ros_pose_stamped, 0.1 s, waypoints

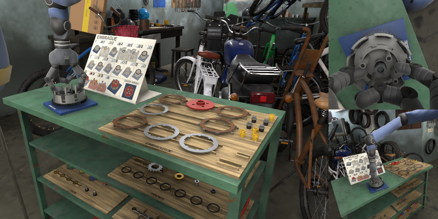R 747 163 72, -2 4 -100, -63 77 5, 22, tips 0 -42 167, 15 30 165, -15 -25 119. Base. Camera -171 -511 403, 90 24 -37, 25 -97 0
pose: {position: {x: 0.7472, y: 0.1633, z: 0.0716}, orientation: {x: 0.337, y: -0.941, z: -0.024, w: 0.003}}
gripper: {position: 0.0220}
thumb: {thumb_x: 0.0000, thumb_y: -0.0419, thumb_z: 0.1666}
index: {index_x: 0.0152, index_y: 0.0301, index_z: 0.1646}
middle: {middle_x: -0.0152, middle_y: -0.0249, middle_z: 0.1192}
base: {forward: 0.0000, left: 0.0000, turn_left: 0.000}

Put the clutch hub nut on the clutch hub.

pose: {position: {x: 0.7482, y: 0.1621, z: 0.0933}, orientation: {x: 0.337, y: -0.941, z: -0.025, w: 0.004}}
gripper: {position: 0.0559}
thumb: {thumb_x: 0.0000, thumb_y: -0.0707, thumb_z: 0.1725}
index: {index_x: 0.0152, index_y: 0.0466, index_z: 0.1705}
middle: {middle_x: -0.0152, middle_y: -0.0251, middle_z: 0.1192}
base: {forward: 0.0001, left: -0.0001, turn_left: 0.000}
